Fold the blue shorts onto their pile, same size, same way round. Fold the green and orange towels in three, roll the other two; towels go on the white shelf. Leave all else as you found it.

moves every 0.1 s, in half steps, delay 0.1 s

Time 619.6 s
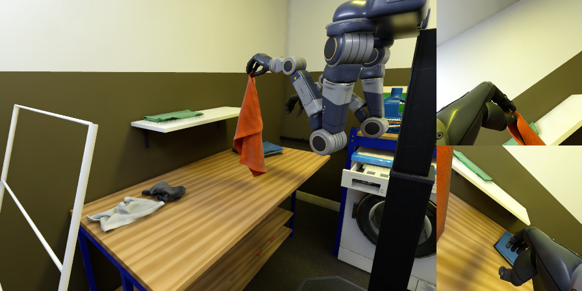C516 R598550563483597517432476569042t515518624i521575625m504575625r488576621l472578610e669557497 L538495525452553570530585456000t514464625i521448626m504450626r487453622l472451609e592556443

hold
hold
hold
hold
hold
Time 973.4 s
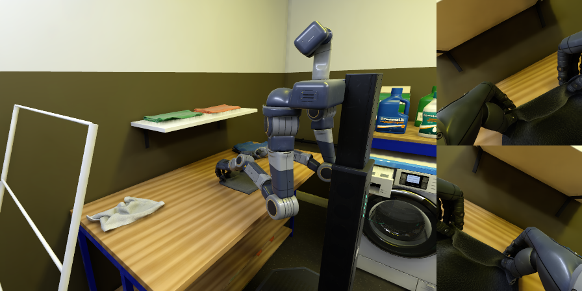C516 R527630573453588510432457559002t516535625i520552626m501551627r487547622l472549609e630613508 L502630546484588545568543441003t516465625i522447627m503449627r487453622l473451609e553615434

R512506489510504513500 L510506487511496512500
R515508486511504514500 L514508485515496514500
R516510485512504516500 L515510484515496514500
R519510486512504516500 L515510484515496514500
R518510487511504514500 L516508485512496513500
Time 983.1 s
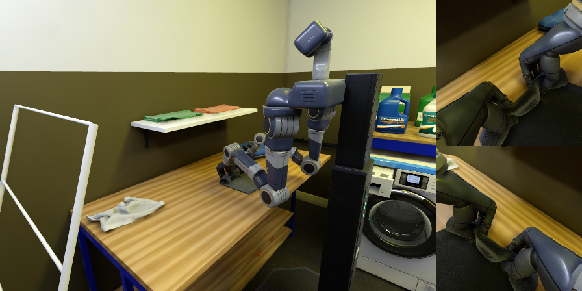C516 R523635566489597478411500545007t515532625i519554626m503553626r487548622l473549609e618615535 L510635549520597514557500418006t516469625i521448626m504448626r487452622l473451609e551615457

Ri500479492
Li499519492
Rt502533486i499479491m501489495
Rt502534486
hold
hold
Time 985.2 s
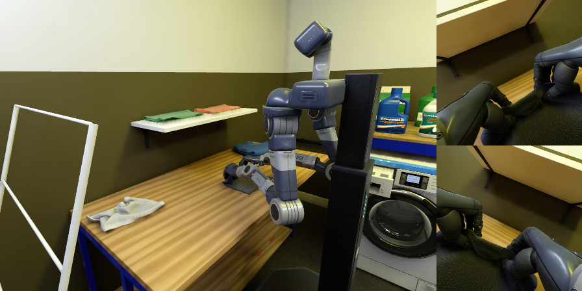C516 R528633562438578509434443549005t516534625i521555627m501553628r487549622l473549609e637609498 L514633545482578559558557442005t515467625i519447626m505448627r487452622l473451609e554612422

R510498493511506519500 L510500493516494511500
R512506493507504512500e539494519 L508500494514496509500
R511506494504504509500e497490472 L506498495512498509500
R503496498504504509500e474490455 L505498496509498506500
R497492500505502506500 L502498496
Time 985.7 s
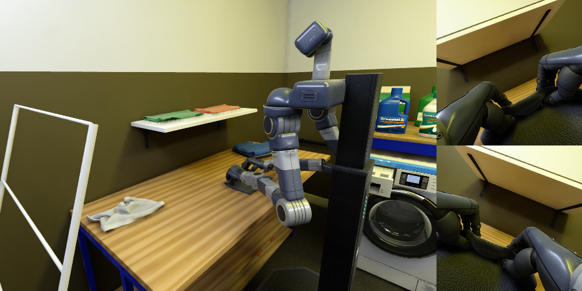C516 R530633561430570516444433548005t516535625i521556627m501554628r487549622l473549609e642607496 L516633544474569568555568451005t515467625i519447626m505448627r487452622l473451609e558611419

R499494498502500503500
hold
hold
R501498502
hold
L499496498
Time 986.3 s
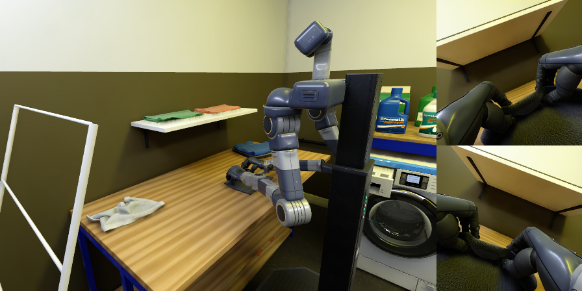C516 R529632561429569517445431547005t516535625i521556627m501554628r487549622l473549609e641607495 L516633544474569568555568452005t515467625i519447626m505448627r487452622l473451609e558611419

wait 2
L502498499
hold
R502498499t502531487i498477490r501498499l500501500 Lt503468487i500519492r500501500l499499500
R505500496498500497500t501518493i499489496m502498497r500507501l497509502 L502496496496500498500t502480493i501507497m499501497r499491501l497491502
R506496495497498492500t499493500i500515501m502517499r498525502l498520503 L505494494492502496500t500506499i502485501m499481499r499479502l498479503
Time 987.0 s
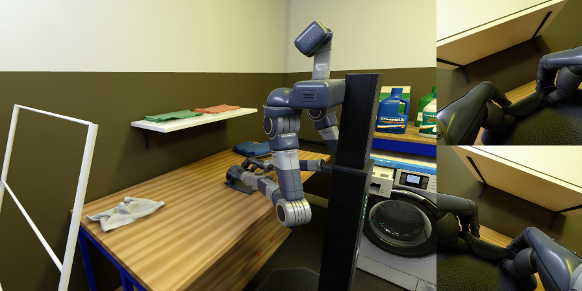C516 R529633561430569516444432548005t516535625i521556627m501554628r487550622l473550609e642607496 L515633543474569568555568452005t515467625i520447626m505447627r487452622l472451609e558611419

R506490495496496491500t499475500i500528499m500532499r500533500l499531501 L507494492491504494500t500524500i501468500m499469500r500467500l500470501
R509490496494496489500t498471500i500524498m502525498r501523499l502528498 L507492492490504493500t500528500i500474499m500475499r500472499l501474499
R511492492492496486500i500518497m502516498r502510498 L510490490488504491500i500481497m500484498r502484498
R514492485491496484500t500491499i500507498r501506498l502509498 L515492486486504491500t499510499i500493498r501493498l502491498
R514490485493496483500i500503500m500502500 L515492486486504491500t499506499
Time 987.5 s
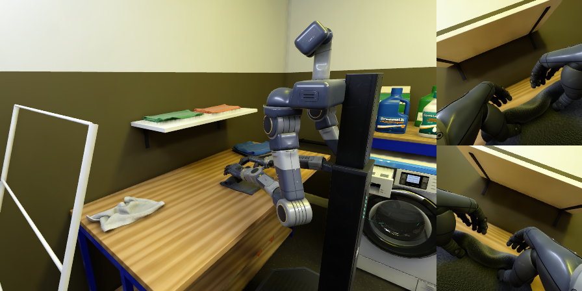C516 R532631559437577510436441549062t515509624i521585625m504586625r487583622l472586610e640605492 L517631541481577561558559443061t516491624i521415625m504415625r487415622l471415611e556610417

R512488489494496485500t500497500 L513490490486504491500t499504499
R506488495493496483500t500500501 L508486497484506489500t500501500
R502486499491494482500 L503484500483506487500t500498501
R498482504490494480500t500502500 L500482503482506486500
R495478504490494480500 L498480504480506487500m500501500
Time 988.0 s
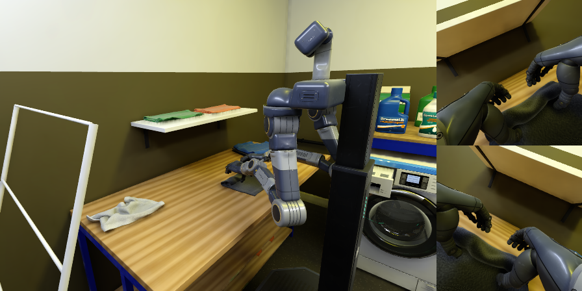C516 R534628557450587501425457550065t515506625i521587626m504587626r487587621l473589609e632607491 L520628539492587549560543433066t515494624i521413625m504413625r487413621l473412609e553612421

R495478504490494480500 L498478507480506487500
R497480502489494481500 L498478507480506487500
R498482504489494481500 L496482505482506489500
R495486504489494478500 L498484504483506487500
R496490505492498479500 L497490502482504489500
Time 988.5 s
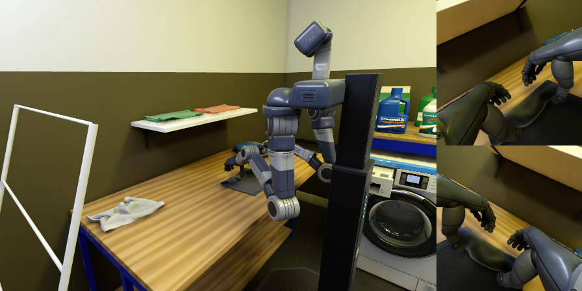C516 R533623558468594489416477549064t515507624i521587626m504587626r487587621l473589609e626614511 L519623540506594532560523423065t515493625i521413625m504414625r487413621l473412609e553615438

R499494506496502481500 L494494499481500491500
R502498509497504482500 L491498494481496494500
R504500512498504484500 L487502492482494496500
R508502514499504486500 L486504491486494498500
R508502511499504488500 L488502491489494498500
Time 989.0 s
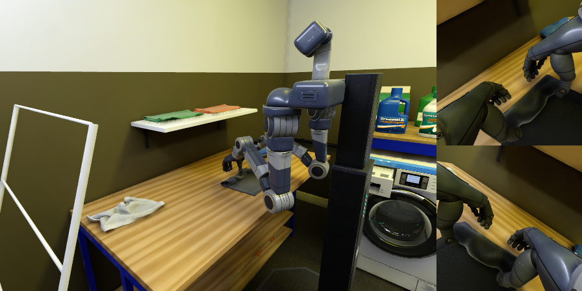C516 R534623561485598486415494552064t515507624i521587626m504587626r487587621l473589609e623616527 L516622539512598516563505422065t515493625i521413625m504414625r487413621l473412609e552615450

R505502506500502493500 L494502492
R501500502500502497500
R502500499 L500498497500500500500
hold
hold
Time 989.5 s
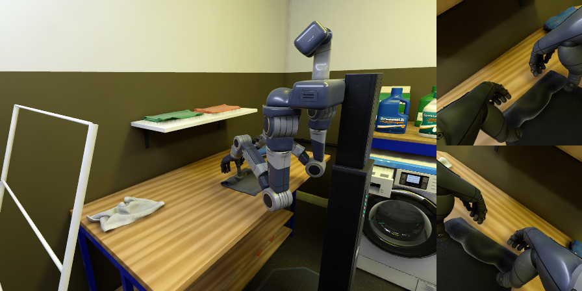C516 R535623562489598486416499554064t515507624i521587626m504587626r487587621l473589609e622615529 L515623538513598512564501423065t515493625i521413625m504414625r487413621l473412609e552615451

R497500502t500508500i500493500m500492500r500491500l500493500 L496502501t500493500i500506501m500508501r500509500l500506500
R493504508499498498500t500503500i500500499m500499500r500495500l500494500 L491504502499498498500t500489500m500510501r500511500l500510500
R490506510498498497500t501512499i500495499m500497499r500496500l500495500 L490508503498496497500i500506500m500505500r500505500
R488508511495498496500t500504500i500495500m500494500r500496500l500497500 L487510502496494495500t500497500i500505500m500504500r500503500l500502499
R487512512495498496500t500504500m500495500l500496500 L484512502498494494500t500502500i500501500m500501500l500501500
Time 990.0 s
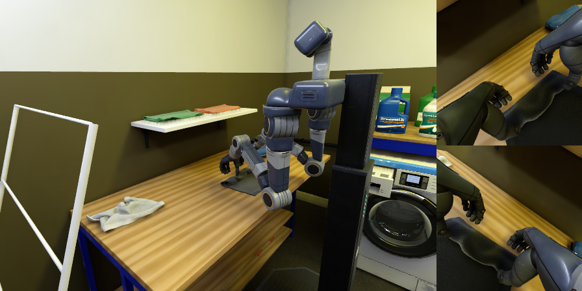C516 R533624564491598484415501553051t516516624i521582625m504582625r487581621l473582609e620615534 L513624538514598511566499425047t515483625i521420625m504422626r487422621l473421609e552615453

R487512512495498496500i500495500m500495500 L485512504498494494500t501494499i500503500m500504499
R490512510495498496500t500509499i500495500m500498500 L488514501496494495500t500498500m500501500
R493514508495498496500t500501500i500498500m500498500r500499500 L490514500496494495500t501490498i500506499m500503499
R495516504495498496500t500509499i500495500m500497500 L493514500498494494500t500502500i500501500m500499500
R497516502496498495500t500496501i500501500m500499500 L496516501498494494500
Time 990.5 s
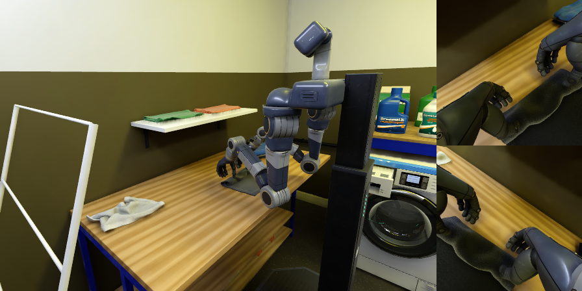C516 R530628567496598479414507551039t515521624i521575625m504576625r487577621l473579609e618614540 L509628539519598509570493429037t516478624i521426625m504426625r487423621l473422610e551615456

R498518501498498497500m500501500 L500518500498496497500
R500518500499498498500m500501500 L500518500498500497500
R502518499 L502518499
R500516497499500498500 L499516498499500498500
R500514497 L500516497497500500500
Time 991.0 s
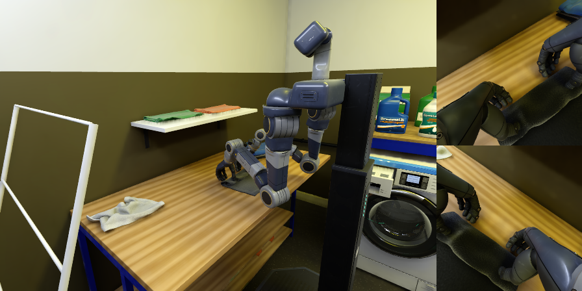C516 R530634568498597477414510549043t515518625i521576625m504576625r487576621l473579609e618614539 L509633540523597508571489430043t515482624i521424625m504424625r487423621l473422610e551615456

R502510499 L502510499499500498500
R502506499 L502504499
L502502499500500500500
Rt499500499 Lt499500500
hold
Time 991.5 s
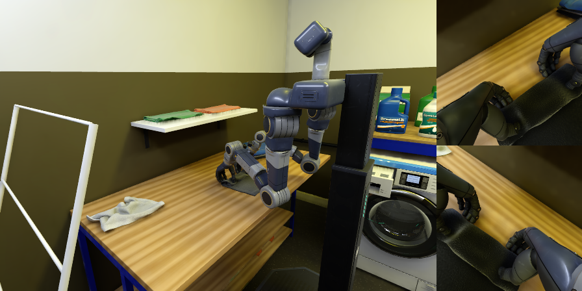C516 R530636567499597476414511549043t515518624i521576625m504576625r487576621l473579609e619614539 L509635540523597507571488430043t515482624i521424625m504424625r487424621l473422610e551615456

Rt499505500i500496500m500496500r500496500l500497500 Lt500496500i500505500m500504500r500504500l500502500
Rt500504500i500495500m500495500r500495500l500496500 Lt500495500l500503500
Rt500504500i500495500m500495500r500495500l500496500 Li500506500m500504500r500505500l500503500
Rt500505500i500495500m500495500r500495500l500496500 Lt500496500i500506500m500504500r500504500l500503500
Ri500495500m500495500r500495500l500496500 Lt500496500i500506500m500504500r500504500l500504500
Rt500505500i500495500m500495500r500495500l500496500 Lt500495500i500506500m500504500r500504500
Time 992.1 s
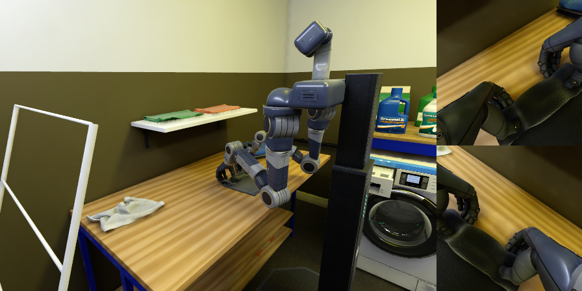C516 R530636567499597476414511549032t515522625i521569625m504569625r487569621l473573609e619614539 L509635539523597507571488430033t515479624i521432626m504430625r487430621l473426610e551615456

Rt500505500i500495500m500495500r500495500l500495500 Lt500495500i500506500m500504500r500504500l500504500
Rt500506500i500495500m500495500r500495500l500495500 Lt499494500i500506500m500504501r500504500l500505500
Rt499506500i500495500m500495500r500495500l500495500 L499500498t499494500i500507500m500504501r500504500l500505500
Rt499507500i500494500m500494500r500495500l500495500 Lt499493500i500507500m500505500r500504500l500506500
Rt499508499i500494499m500494499r500495500l500495500 Lt500492499i500507499m500506499r500504500l500506500
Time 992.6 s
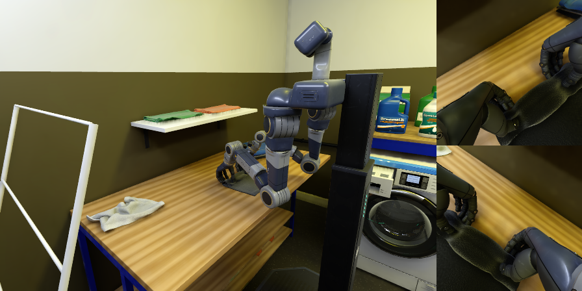C516 R530635567499597476414511549021t516526625i521562626m504562626r487561622l472565609e619614539 L509635539523597507571488430021t515475625i521441626m504436626r487436621l473433610e551615456

Rt500503499i500493499m500494499r500495500l500494500 Lt500491499i500508499m500506499r500504500l500506500
Ri500493499m500493499r500495500l500494500 Lt500496499i500507499m500505500r500504500l500506500
Rr500495500l500494500 Li499508498m500505500r500505500l500506500
Rt499504499i499493499m500493499r500495500l500494500 Li499508498m500505500r500505500l500506500
Ri499493499m500493499r500494500l500494500 Li499503499m500506500r500505500l500506499
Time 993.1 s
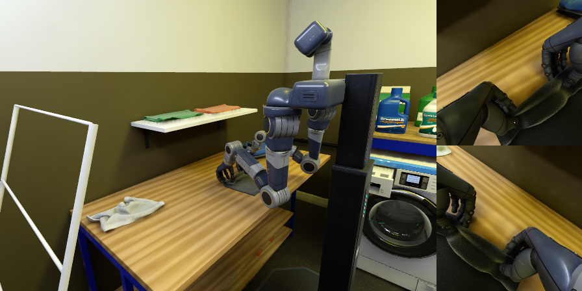C516 R530635567499597476414511549016t516525625i522557626m504555626r487554622l472556610e619614539 L509635540523597507571488430012t516473625i521447626m504445626r487443621l472443610e551615456

R502500499i500493499m500493499r500494500l500494500 Lm500506499r500505500l500506499
Ri500493499m501493499 Lm500506499r500505500l500505500
Rt499506499m501496498 Lt500490498i500506498m500502499r500507500
Rt500517496i499492497m501494497 Lt501479494i499512495m501504497
Rt501528492i498487494m501492495 Lt502469489i498517493m501506496
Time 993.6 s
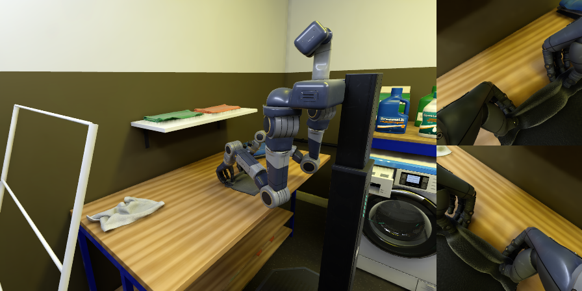C516 R530635568499597476414511549012t517524625i521552626m504551627r487547622l472549610e619614539 L509635540523597507571488430008t516472625i521448626m504450626r487451622l472451609e551615456

Rt502535487i498484492m501489494 Lt502469488i498518492m501507496
hold
Ri499483493 Lm500509496
Lt502470488i498517492
Ri499482492m500488494 Li498518492
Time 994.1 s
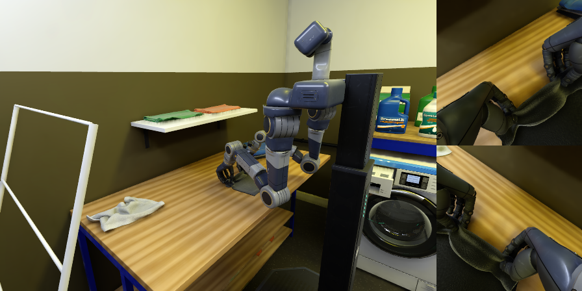C516 R530635567499597476414511549007t517530624i518552626m505551627r487548622l472549610e619614539 L509635540523597507571488430004t516468624i521450626m504449626r487453622l472451609e551615456

Lm501510496
Rt502532488i502482492 L500502497t503470488
Rt501532488 Lt503469487i498519491m502510495
Lm502510495
Ri500481492
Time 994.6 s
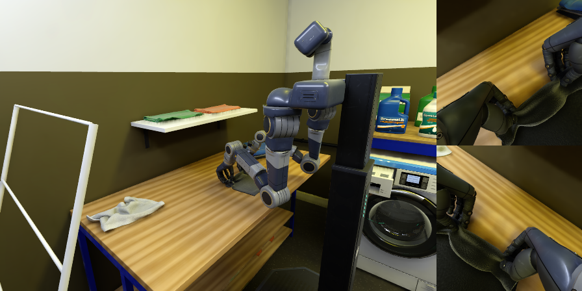C516 R530635567499597476414511549006t517530625i519551626m503550627r487548622l472549610e619614539 L509635540523597507571488430003t516468625i521450626m504450626r487453622l472451609e551615456

hold
Rt501533487
hold
hold
R503500498502500503500 L502500496502500503500
R503498498506502508500 L502498496506498508500
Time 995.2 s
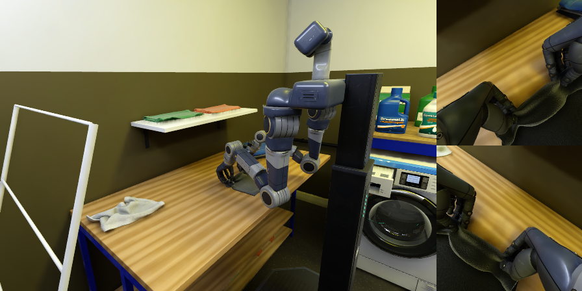C516 R530635568498597476414511549006t517529625i520550626m503550627r487548622l472549610e619614538 L509635540523597507571488430003t516468625i521450626m503450626r487453622l472451609e551615455

R505496496510504513500 L502494493512496513500
R506494495510504517500 L504492492515494516500
R508490494513506520500 L506490491516494518500
R511488494514506522500 L508488491517494520500
R512486493514506522500 L510486490519494519500
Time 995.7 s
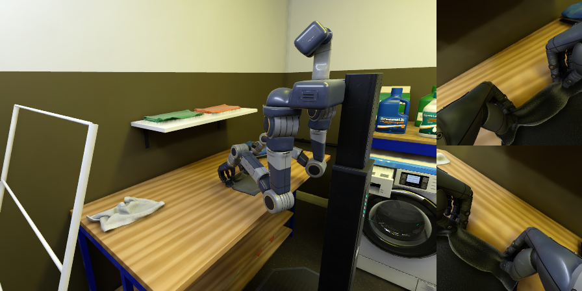C516 R531633567483598486415493553005t517530625i520551626m503550627r487548622l472549610e624616522 L510633539509598520574507433003t516468624i521450626m503450626r487453622l472451609e553616442

R512484493513506520500 L512484489517496517500
R514482489511504519500 L513484488515496516500
R518482487511504519500e508482417 L518484487515496516500
R519484486511506519500 L518484484515494516500
R519486486511506519500 L518486484515494516500
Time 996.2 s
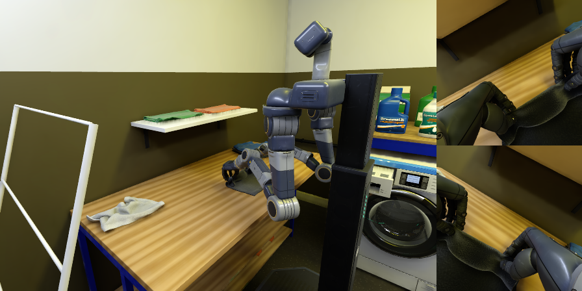C516 R534629565465593498421471554005t518531625i520551626m503551627r487548622l472549610e627611500 L513629536492594535574529439003t516467624i521449626m503449627r487453622l472451609e552614428

R519490486511504519500 L519490486514496515500
R519494489509504516500e528474454 L518494487512496513500
R514496489507504512500e531482475 L514496489511498512500
R511498492506502511500e528488484 L511498492509498508500
R509498496e517494493 L508498494
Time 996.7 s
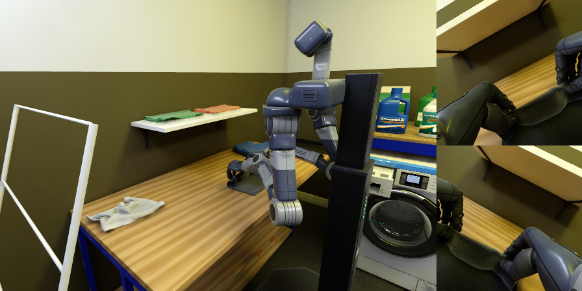C516 R538627562451587508429456554005t518531625i520551626m503551627r487548622l472549610e634605489 L516627533479587545571545446003t516467624i521449626m503449627r487453622l472451609e551611418

hold
L500500500
R500500500
hold
R502500499
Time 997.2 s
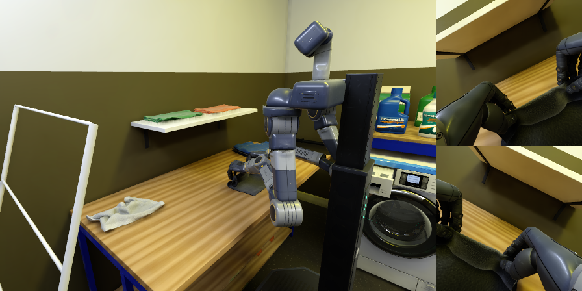C516 R538626562450586508429454554005t518531625i520551626m503551627r487548622l472549610e634605488 L517627533479586546571546447003t516467624i521449626m503449627r487453622l472451609e551611418

R503504498501502502500 L503502498501500502500
R506508495504502505500 L506508495504500505500
R508510491505500506500 L508512491505498506500
R512512489506502508500 L512512489506498508500
R516510488506502511500 L516510488509498508500
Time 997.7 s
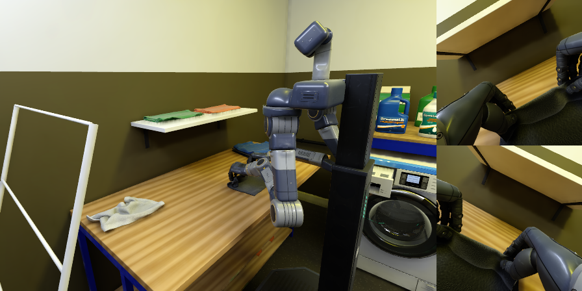C516 R539629560447584511432449553005t518531625i520551626m503551627r487548622l472549610e639603487 L518629532474584548570551449003t516467624i521449626m503449627r487453622l472451609e551610415

R519508489507502512500i499481491 L519510486509496508500
R519506486507504512500 L519508486507496510500t503470488
R521506485506504511500 L519506486507498510500
R519506486506502508500i497480491 L518504487508498507500
R517506490505502506500 L517502490506498505500m502512494
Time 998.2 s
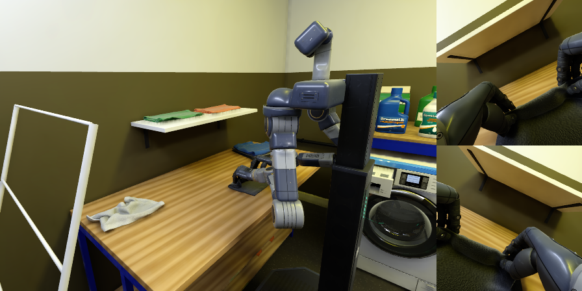C516 R544630557439577517439440551005t519532625i522552626m503551627r487548622l472549610e656599493 L523630528467577554567560455003t516466624i521449626m503449627r487453622l472451609e550607410

R514504492504502505500 L514502489505498506500
R510502493502502503500 L510502493504500505500
L505500496
hold
hold
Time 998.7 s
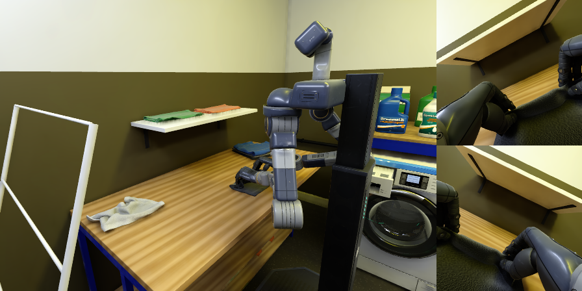C516 R546631556437575520441437551004t519532625i522552626m503551627r487548622l472549610e664597502 L525631527464575556565563457002t516466624i521448626m501449627r487453622l472451609e549607409

hold
R502498499
hold
hold
L502502499
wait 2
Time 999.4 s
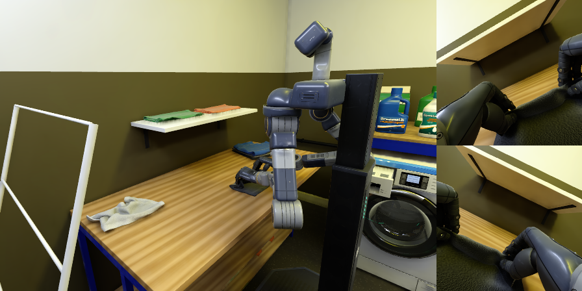C516 R546631555437575519441437551004t519532625i522552626m503551627r487548622l472549610e664597502 L525631527464575556565563457002t516466624i521448626m501449627r487453622l472451609e549607409

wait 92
Re501500502
R502500499t500530488i497481492m502488494r500500499e500500497 Li498519491m504511494r500499500l500499500
R503498498t499518494i498493497m501499497r499508501l499507501e500496493 L503498498t501483494i499507497m503502497r499491501l499493501
R507496492t497497499i500514500m501512498r499522501l498521502e502492489 L506496495499500498500t500505499i500487500m501483499r499477501l498480502
R510494490498500497500t497483500i500526499m501523499r499528500l500528500 L511494492498500497500t499519500i500477500m500472500r498471500l500473500
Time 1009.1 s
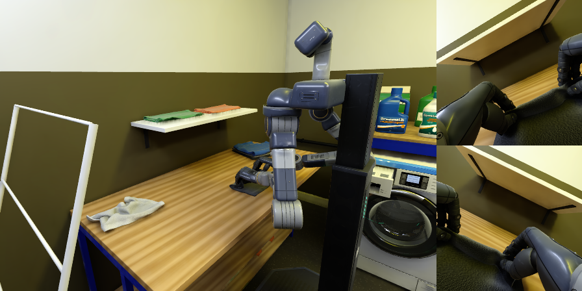C516 R547630555437575520441437551009t518532624i521556627m503557627r486558623l470558611e664596500 L526631527465575555565562457007t516465624i521444626m504443627r486443623l471442611e549606408

R512492489495498494500t497480500i500525498m501524498r501520499 L516492491495502494500t499522500i500475498m501477498r500479499
R513490488494496489500r502511498l502509499e485486449 L517490490493502490500m501488498r502489499l501491499
R515490486492496486500t499495500i500505500m500507499l501506499e469484431 L516490488489504488500t500506500i500494499r502496499l501493499
R513488490491496484500m500501500e453490430 L510488490488504487500
R508486494491496484500t500501500r500501500e446498443 L505486494486504485500t500499501
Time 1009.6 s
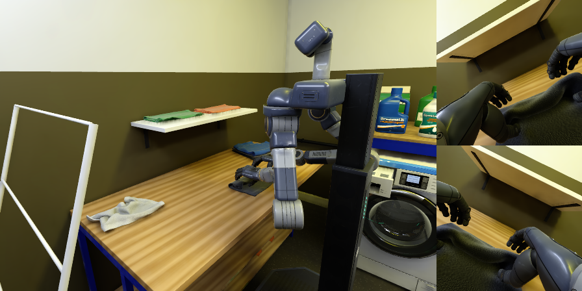C516 R551628551445583513433448553052t515514624i521580625m504580625r488579621l472581610e657593485 L530628524473583550569552450052t515487624i521420625m504420625r487421621l472419610e549606407

R500484500488494484500i500499500e436508458 L502486499485504484500
R497484502486494481500e435518479 L498484504485504484500
R495482504487494480500e449530505 L496482505484504485500
R496482505487494480500e464538529 L495482504483506483500
R496484505487496480500e464542542 L495482504484506482500
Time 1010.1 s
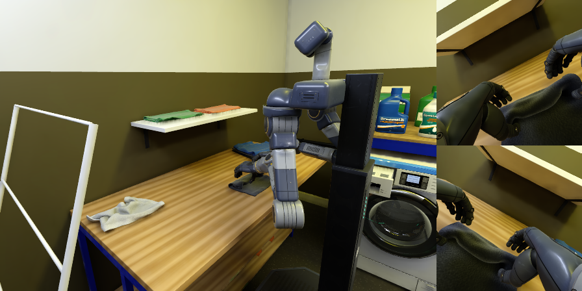C516 R551624551461592500423467554050t515514624i521579625m504580625r488580621l472582609e642599482 L530624523489592537574533441050t515485625i521420625m504420625r487420621l472418609e551609413

R495486504487496480500 L496486505484506482500
R495490504487494480500 L496490505484506482500
R494492505489494481500 L495492506485504484500
R491496504492496486500 L492496506489504488500
R490500507494498489500 L490500507491504492500
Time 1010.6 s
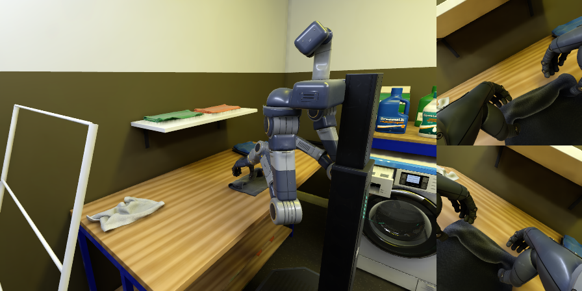C516 R549622553478597489417487554050t515514624i521579625m504580625r488580621l472582609e633610498 L528622525505597524574513434050t515485625i521420625m504420625r487420621l472418609e553613425

R487500510496498491500 L487500510492502493500
R483500510494496492500 L484500512494502495500
R481502511494496492500 L482502513494502495500
R482502513495498494500 L482502513495500494500
R486502511496500495500 L486502511496500495500
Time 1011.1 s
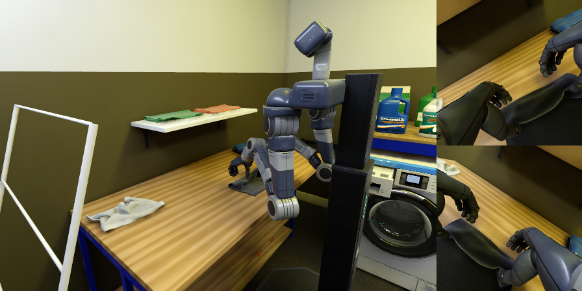C516 R545622556486598484415497552050t515514624i521579625m504580625r488580621l472582609e627615513 L524623528511598518573504432050t515485625i521420625m504420625r487420621l472418609e553615436

R490502507499500496500 L490502507498502497500
hold
hold
hold
hold
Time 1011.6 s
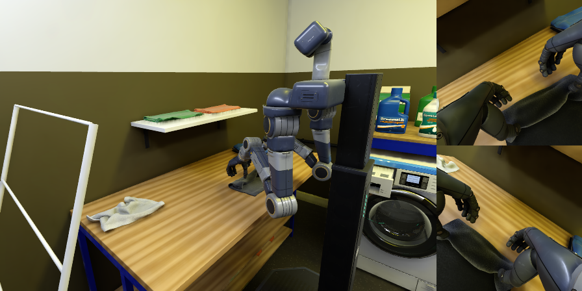C516 R544623557488598483415499552050t515514624i521579625m504580625r488580621l472582609e626615516 L523623529513598517573502432050t515485625i521420625m504420625r487420621l472418609e553615438

R500498500 L500498500
R497500502 L498500501 B499500500
R494500502 L495500504 B497500500
R491498504 L491498504 B494500500
R490498507 L488498507500498500500 B492499499
R487498510 L486498508 B490499499
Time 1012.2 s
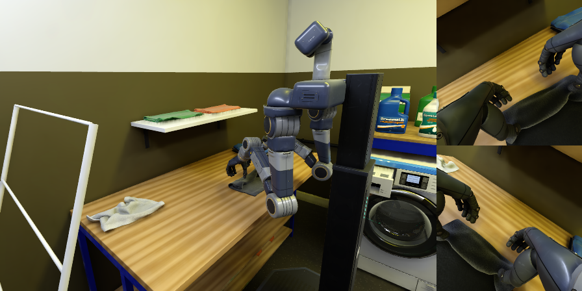C516 R543623557488598483415499552050t515514624i521579625m504580625r488580621l472582609e627615518 L522623529513598517573502432050t515485625i521420625m504420625r487420621l472418609e554616439

R481500511498498501500 L484500512 B488499499
R478498514 L481500514 B487499499
R478498514 L478500514 B486499499
R476498515 L476498515 B485499499
R476500515 L476498515 B485499499
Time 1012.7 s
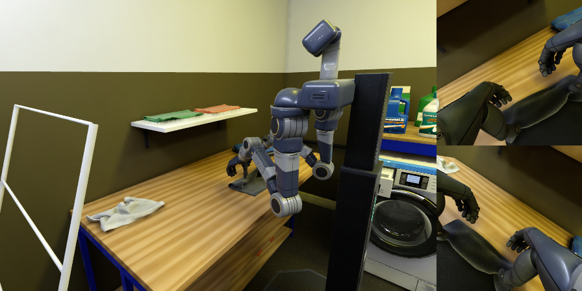C516 R543623557488598482414499552050t515514624i521579625m504580625r488580621l472582609e629616522 L523623529513598516573502432050t515485625i521420625m504420625r487420621l472418609e559616441

R477500517 L476498515 B485499499
R477498517 L476500515 B485500499
R476498515 L478500514 B486500499
R478498511 L480498513 B487499500
R481500511 L481498511 B488499500
